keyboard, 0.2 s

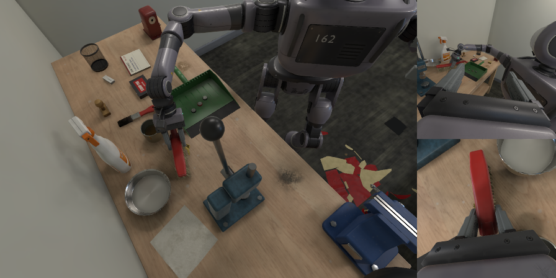R -151 644 328, 11 88 -45, -97 0 -25, 40. L 433 333 365, -88 7 46, 46 -2 89, 94. Camera 692, -5 88 47, 100 6 0

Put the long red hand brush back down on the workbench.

R> d4 f4 e1 x10
